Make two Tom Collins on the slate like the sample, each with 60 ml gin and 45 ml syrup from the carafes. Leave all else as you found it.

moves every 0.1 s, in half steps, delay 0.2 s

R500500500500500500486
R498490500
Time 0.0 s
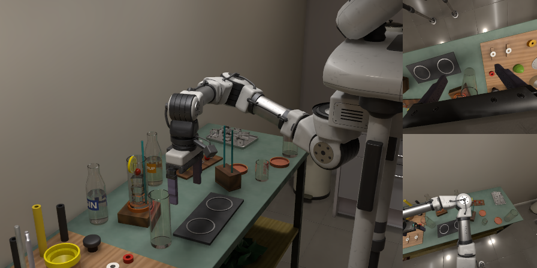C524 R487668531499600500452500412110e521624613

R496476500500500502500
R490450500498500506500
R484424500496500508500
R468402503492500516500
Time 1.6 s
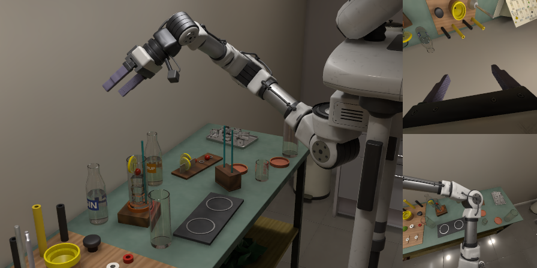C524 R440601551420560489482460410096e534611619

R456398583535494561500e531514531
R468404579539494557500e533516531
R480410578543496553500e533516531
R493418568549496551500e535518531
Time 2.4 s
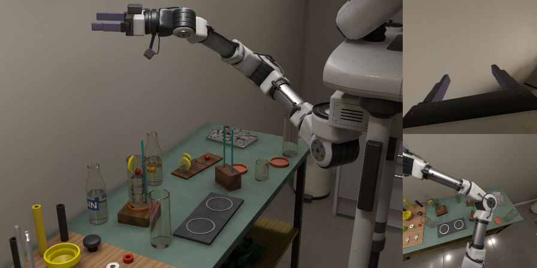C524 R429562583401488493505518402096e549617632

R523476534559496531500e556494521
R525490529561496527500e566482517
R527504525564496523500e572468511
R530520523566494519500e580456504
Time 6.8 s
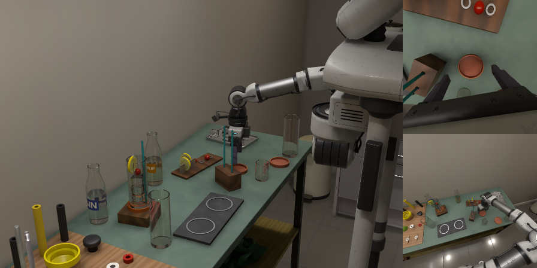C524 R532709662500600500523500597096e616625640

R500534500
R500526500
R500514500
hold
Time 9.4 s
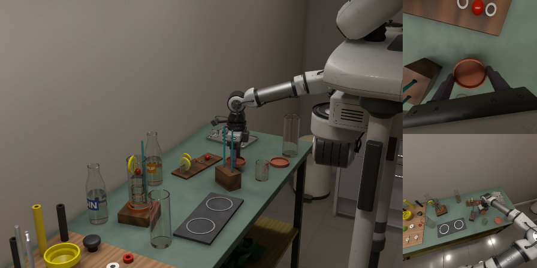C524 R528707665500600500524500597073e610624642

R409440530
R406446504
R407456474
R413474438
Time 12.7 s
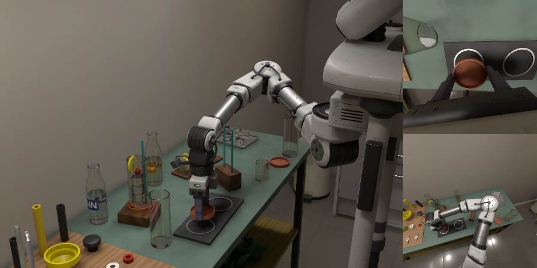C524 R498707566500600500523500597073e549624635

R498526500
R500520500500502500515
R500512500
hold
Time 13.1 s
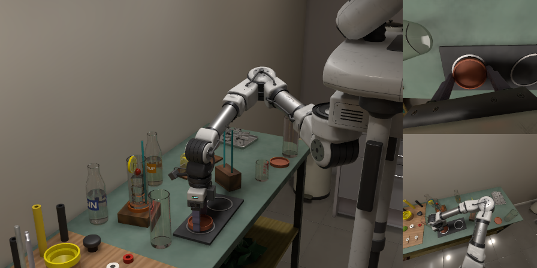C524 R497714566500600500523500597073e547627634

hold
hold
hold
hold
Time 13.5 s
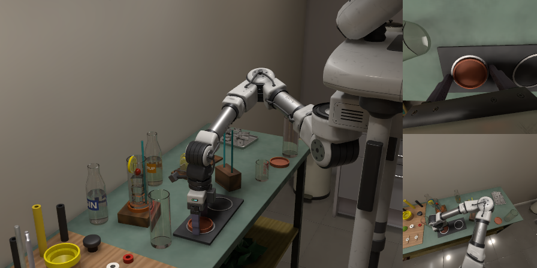C524 R497715566500600500524500597088e547628634

hold
R500486500
R502468504500498500508
R504442516500494500500
R509426532500488500500
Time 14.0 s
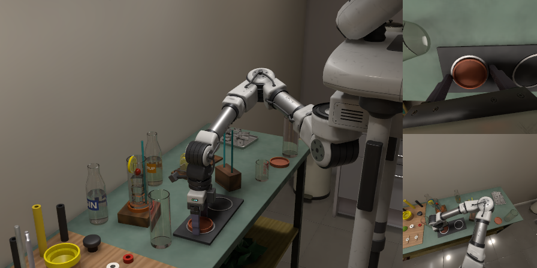C524 R497713566500600500524500597088e548626635

R513414552500482500500
R517412568500478500500
R516410576500476500500
R518412576500476500500e584492520
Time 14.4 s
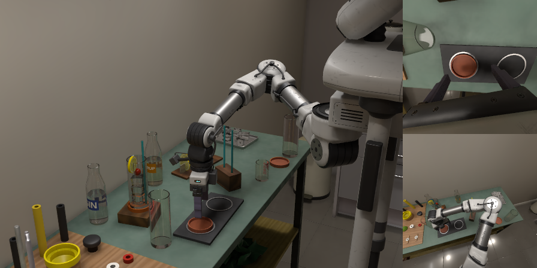C524 R499698574500600500514500599096e562618638

R518412574500476500500e572522523
R516412576500476500500e564526519
R516412576500474500500
R518412578500474500500
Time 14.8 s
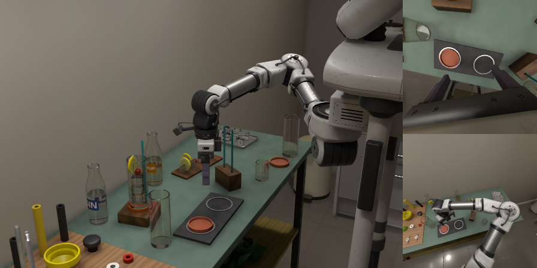C524 R503679589500600500497500600096e577620642

R520416580500474500500e554478495
R522424584502476500500e552478493
R530444593502474500500
R538464601500474500500
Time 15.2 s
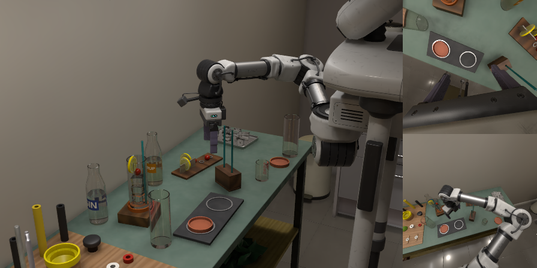C524 R507662605500600499479500598096e589617642

R548484605500474500500e566516499
R556494603502476500500e572510493
R564500597502476500500e580494484
R572504594502474500500e578500482
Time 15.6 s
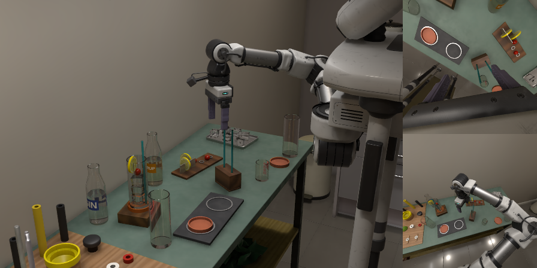C524 R515655625500600499462500592096e603620642

R576512588502474500500e581498476
R580526580500474500500e579504474
R579546570500474500500
R575562562502474500500e568528479
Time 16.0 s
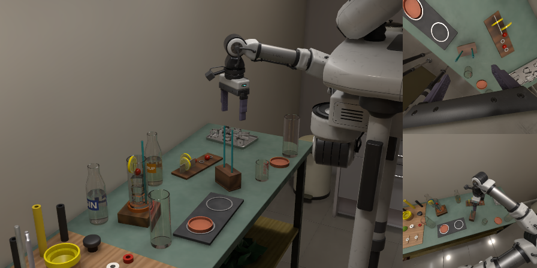C524 R530657644500600500446500584096e619620637

R571576557502476500500e565524475
R569578553502476500500e558532477
R569580551500476500500e552548481
R569580551500476500500
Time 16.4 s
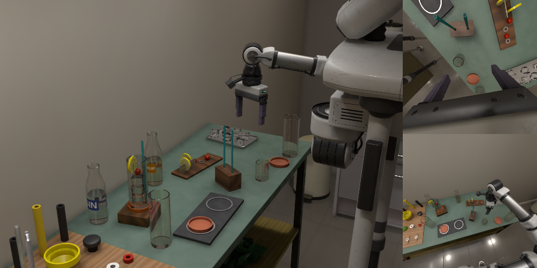C524 R546670657500600500432500573096e633627633

R569580553502476500500
R569578551502476500500
R565576549502476500500
R559570545500480500500
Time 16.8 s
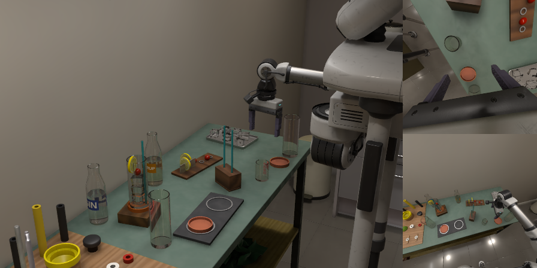C524 R558684666500600500421500562096e640635630

R545552535500484498500
R530534523502490500500
R514516510502494500500
hold
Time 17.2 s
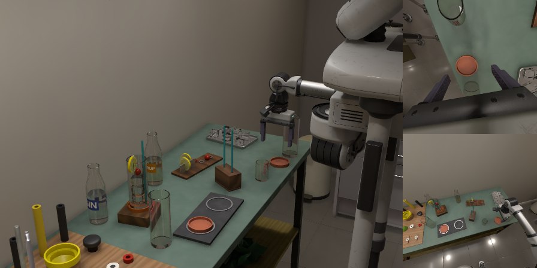C524 R571699675500600499413500549096e646644626

hold
hold
R502512498
R504528496
R508550494
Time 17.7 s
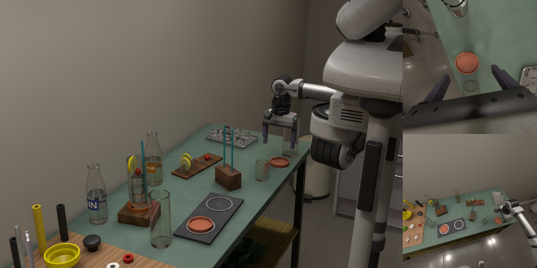C524 R572700676500600500412500548096e647645626

R510562492
R508560494
R504548498
R502536500
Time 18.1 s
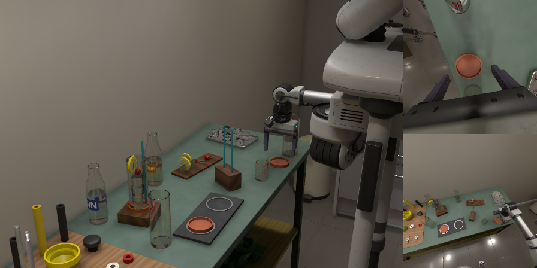C524 R574711675500600500412500548096e648650624

R500526500
R500514500
hold
hold
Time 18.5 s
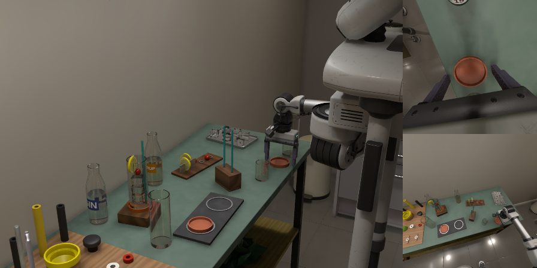C524 R574718674500600500412500548096e648653624

R500500500500500500470
hold
hold
hold
hold
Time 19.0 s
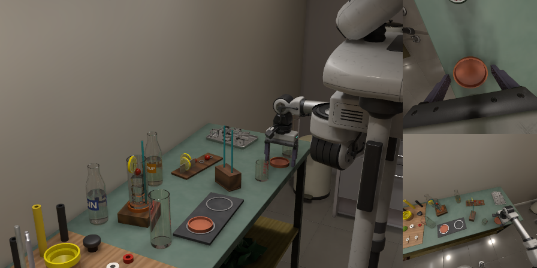C524 R574718675500600500412500547079e648653624

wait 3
R500484500500500500490
R498466498
R492444492
R486428482
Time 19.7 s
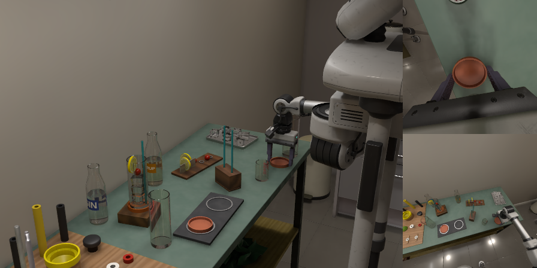C524 R574716675500600500412500548073e648651624

R477410470
R467402459
R463398455e486452508
R463398453e484454508
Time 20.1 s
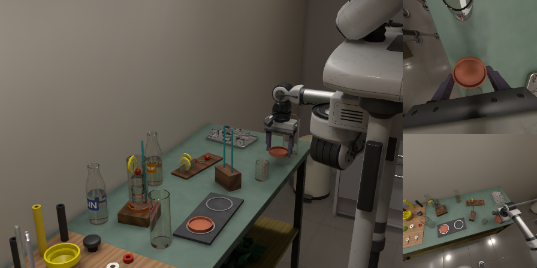C524 R570700670500600500412500548073e648642625

R463398453
R463400453
R459404447
R453412441
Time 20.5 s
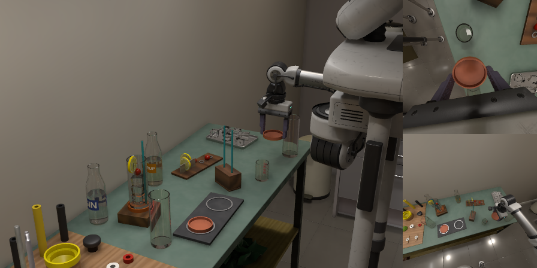C524 R563679661500600500412500548073e644632626

R447422433
R441432427
R436448421
R432462415498500500500
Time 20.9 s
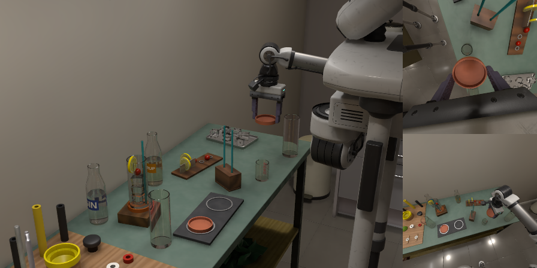C524 R553662648500600501412500548073e637621628

R430478411
R428490410
R428506410e425482526
R428522410498500500500e417502536
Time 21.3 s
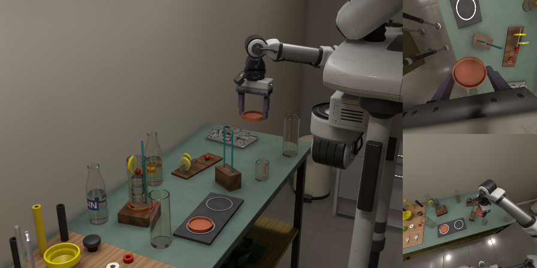C524 R539655631500600500412500548073e625613632

R434542417e415506532
R440560425e419508526
R449578435e423540532
R457592447e429554533
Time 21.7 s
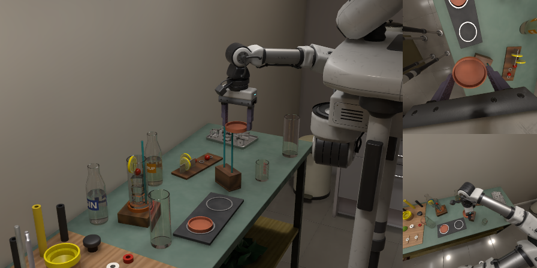C524 R524660613501600500412500548073e608613638

R467604461e443550525
R477608470500500500500e454540517
R482606476
R484596480
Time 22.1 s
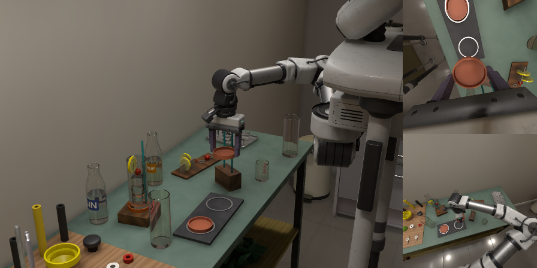C524 R516680603500600500412500548073e596623643

R488572486
R492546490
R496522496
hold
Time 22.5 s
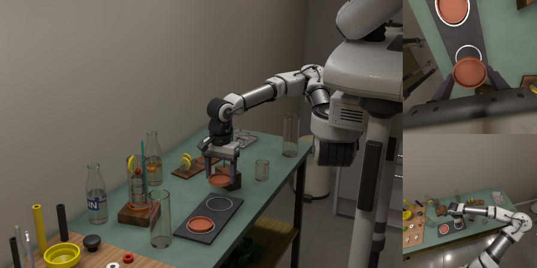C524 R513698599500600500412500548073e589629645

hold
hold
R500514498
R500530496
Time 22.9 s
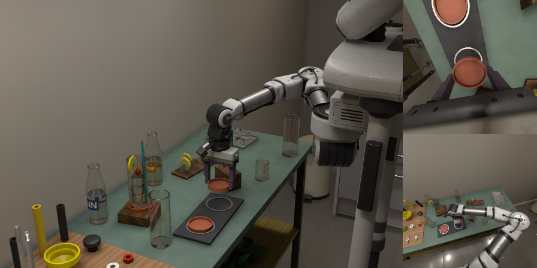C524 R513699599500600500412500548073e589629645

R500548492
R500556492
R500550492
R500536496
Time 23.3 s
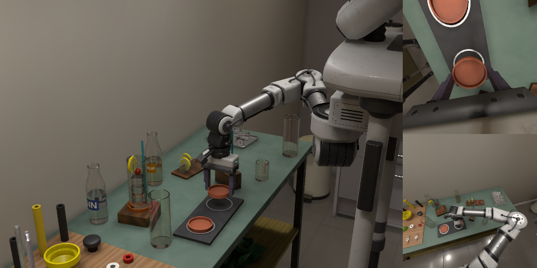C524 R513708598500600500412500548073e587633646

R500524500
R500520500500500500515
R500512500
hold
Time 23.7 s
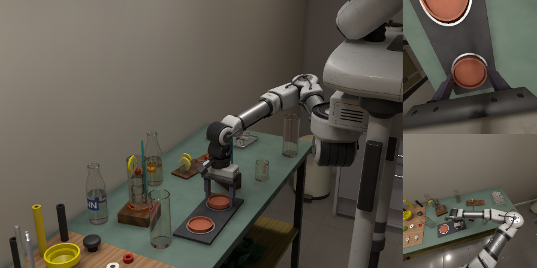C524 R513714597500600500412500547073e586636646

hold
hold
hold
hold
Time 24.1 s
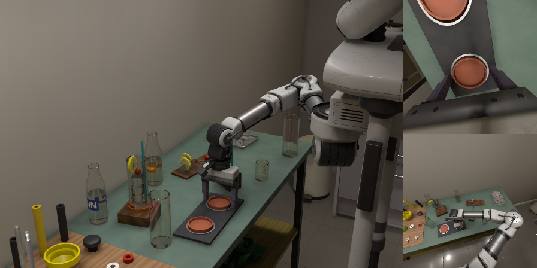C524 R513715597500600500412500547088e586637646

hold
R500484500
R500466502500500500496
R504440506498502500500
R508418510498502502500
R514400516496504504500
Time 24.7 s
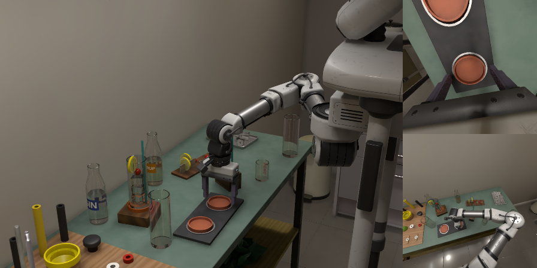C524 R513708597500600499412500548088e587633646

R518390520494504504500
R520386524494506504500
R519388526494506504500
R523390532494504504500
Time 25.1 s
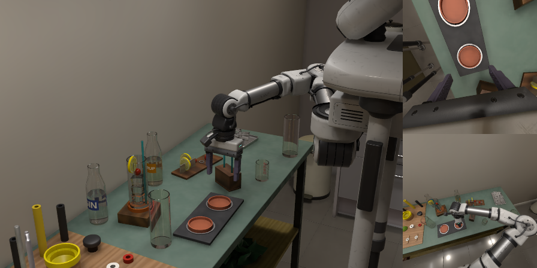C524 R516687601497600496414499551084e599625644

R529394539492504504500
R539404551492506506500
R547416561492506506500
R555432573492506504500
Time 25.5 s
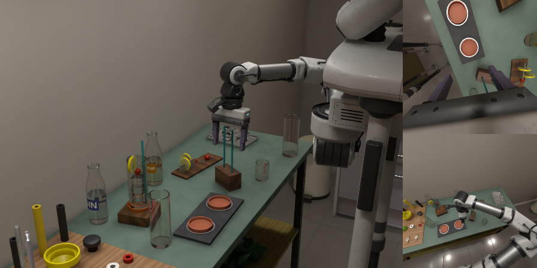C524 R522665609493599492416499554084e611621640

R560450581492506504500
R566470589494506504500
R570484591494506504500e575508466
R570494593494506504500e569496461
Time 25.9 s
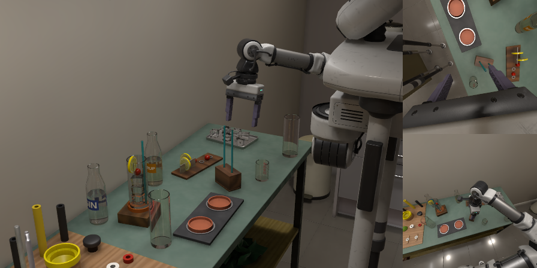C524 R534654625489599487418499557084e626625636

R570498593496506504500e563484457
R570504593496504504500e553498465
R570508593496504504500e541510475
R568512591494506506500e533500475
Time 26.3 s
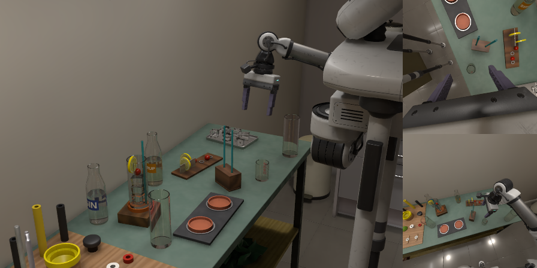C524 R549653644486598483420499560084e639624628

R568514591494506504500e522494480
R570516591496506504500e516504488
R568522591496506504500e508496492
R568528591496506504500e502500498
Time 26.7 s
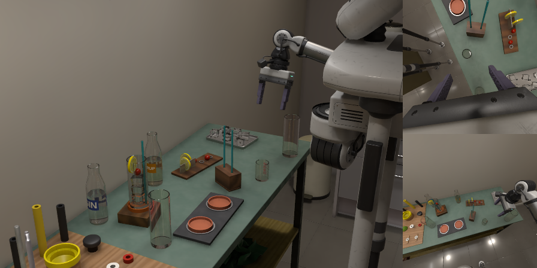C524 R564656663482596479423499563084e644625625

R566530589496504504500e494512510
R566534587494504504500e488522518
R564538587494506504500e482504516
R560538583496506504500e476502520
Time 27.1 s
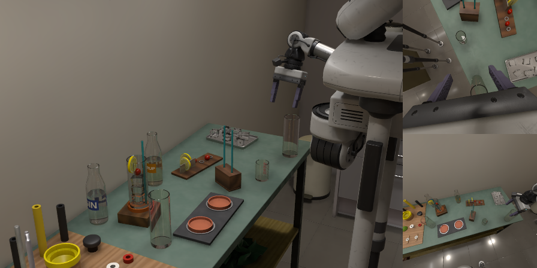C524 R578662681478594475425500566084e643627626

R554534575498504504500e474512523
R539530557498502502500
R525522539498502500500
R510510518
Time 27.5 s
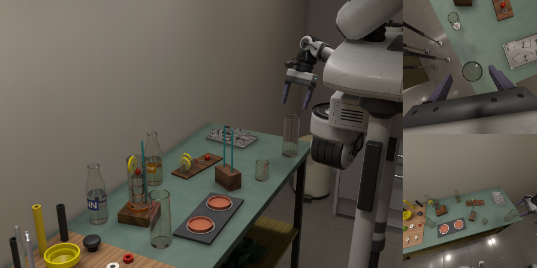C524 R589669696474593473427500568084e639629630

R502502506
hold
hold
R496510496
R492522492
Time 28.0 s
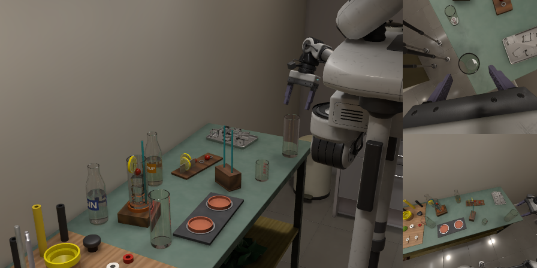C524 R591670698475593472427500569084e637630631

R488538486
R486548482
R484552482
R486550484
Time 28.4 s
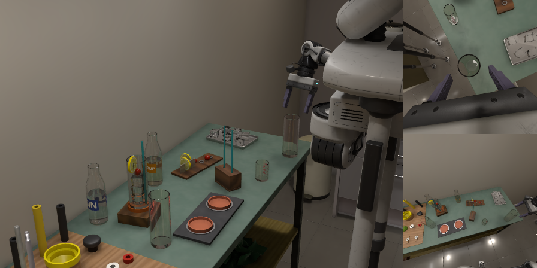C524 R589676696475593473427500569084e640634630

R488542488
R490536490
R492526492
R494520494
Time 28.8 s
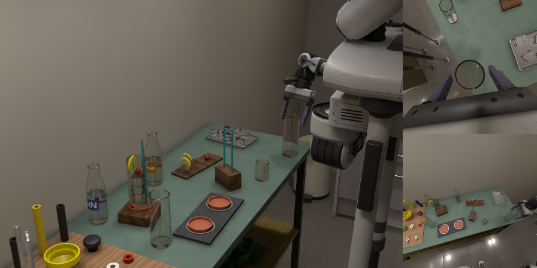C524 R586685693475593473427500569084e642638629

hold
hold
R500500500
R500500500500500500467
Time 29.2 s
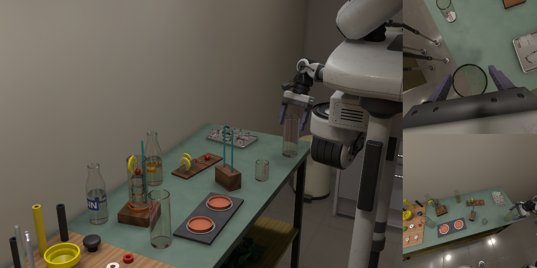C524 R585689692475593473427500569084e643639629

hold
hold
hold
hold
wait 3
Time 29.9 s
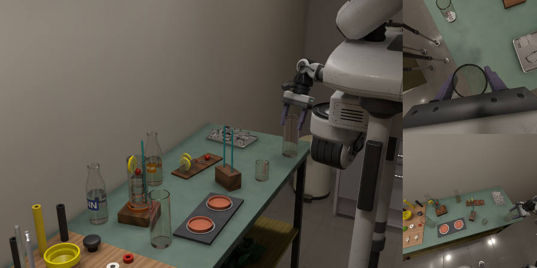C524 R585689692475593473427500569059e642639629

hold
R500500500500500500490
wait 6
R500486500
R496470498
R480452494
R458444485
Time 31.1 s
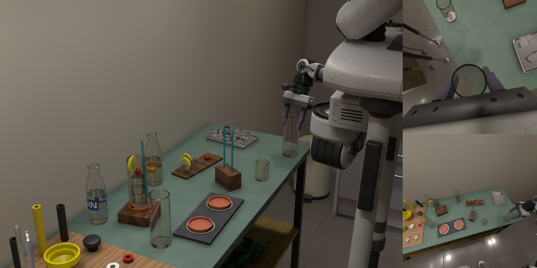C524 R585687692475593473427501569059e642638629

R430444477
R409452470e472468513
R397456468
R397458466
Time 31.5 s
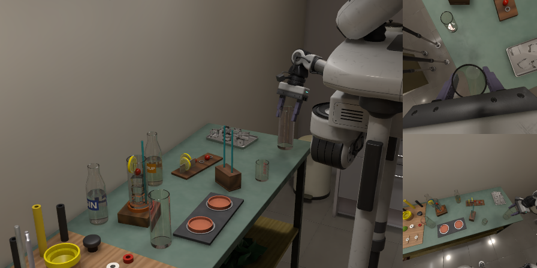C524 R575677689475593473427500569059e638632631

R399456466
R399456466
R399458466
R399464460
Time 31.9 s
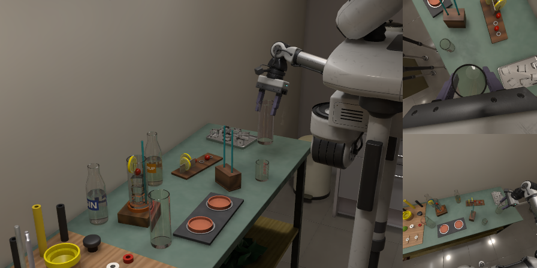C524 R554669682475593473427500569059e629627635

R401470454
R403474446e452478513
R405482438e454480511
R407488434e454482509
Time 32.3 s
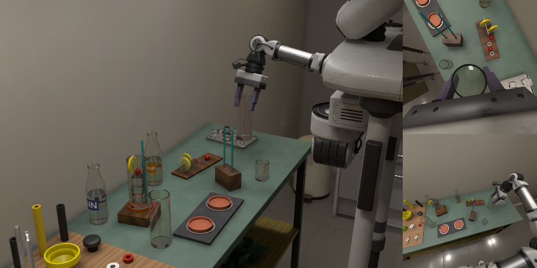C524 R533662674475593473427500569059e619623638

R413494428498500500500e454484509
R418496422e458486507
R424498414e462484505
R432498409e466482501
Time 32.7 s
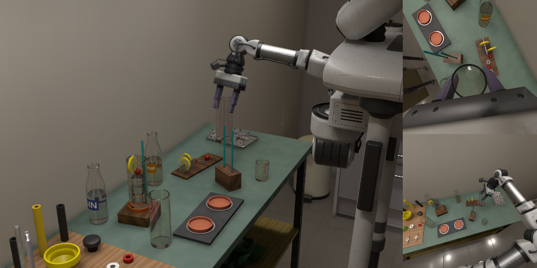C524 R517660662475593473427500569059e612620640

R440498405
R448498399e470500505
R462504395e476514510
R476512391
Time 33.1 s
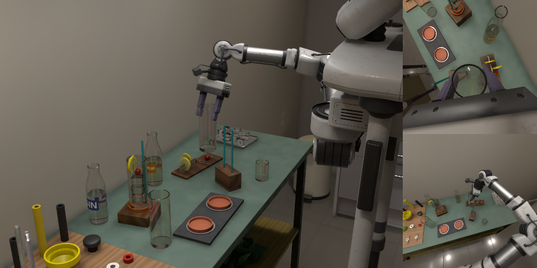C524 R501660641475593473427500569059e603617641

R498522394
R518532396
R540542407
R552548415
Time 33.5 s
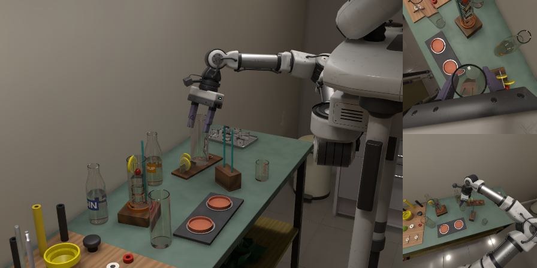C524 R497664619474593473427500569059e602618641

R556548423
R551544431
R539532447
R527520467
